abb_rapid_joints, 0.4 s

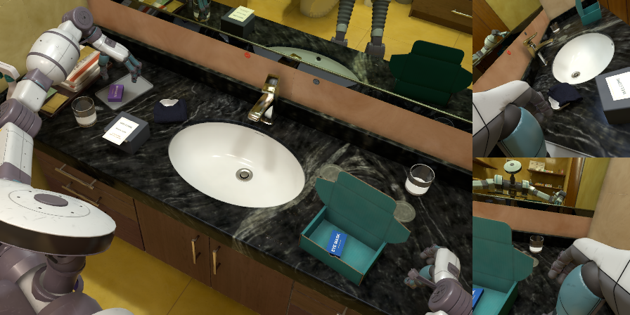R joints 86 59 -43 80 90 -57 7, 873 -427 1009, 8 43 -90, 98 13 15, 67, tips 21 14 153, 30 101 155, 6 102 154. L joints 82 65 -23 47 93 -90 -70, 699 787 959, 0 -1 -100, -72 70 -1, 88, tips 21 -4 153, 30 -112 154, 6 -112 154. Torso joints 409. Base. Camera 50 -611 2242, 43 49 -76, 76 -65 2
T_ROB_R: MoveAbsJ [86.3,59.0,-42.5,79.8,90.1,-56.6,7.0], vmax, fine, tool0;
T_ROB_R: g_MoveTo 66.8;
T_ROB_R: Set_thumb [21.2,14.5,153.3];
T_ROB_R: Set_index [29.7,101.5,154.6];
T_ROB_R: Set_middle [5.9,101.8,154.5];
T_ROB_L: MoveAbsJ [82.3,65.2,-23.4,47.5,92.9,-90.4,-70.2], vmax, fine, tool0;
T_ROB_L: g_MoveTo 87.7;
T_ROB_L: Set_thumb [20.9,-3.9,153.4];
T_ROB_L: Set_index [29.8,-112.0,154.4];
T_ROB_L: Set_middle [5.6,-112.1,154.4];
Set_torso [408.8];
Set_base [0.0,0.0,0.0];

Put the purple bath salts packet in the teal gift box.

T_ROB_R: MoveAbsJ [86.2,59.0,-42.5,79.8,90.2,-56.6,6.9], vmax, fine, tool0;
T_ROB_R: g_MoveTo 66.4;
T_ROB_R: Set_thumb [21.2,14.1,152.9];
T_ROB_R: Set_index [29.7,101.4,154.8];
T_ROB_L: MoveAbsJ [84.5,63.1,-23.8,35.9,89.1,-87.0,-75.9], vmax, fine, tool0;
T_ROB_L: g_MoveTo 87.4;
T_ROB_L: Set_thumb [20.9,-3.8,153.4];
T_ROB_L: Set_index [29.8,-112.2,154.4];
T_ROB_L: Set_middle [5.6,-112.3,154.4];
Set_base [0.0,-0.2,0.0];
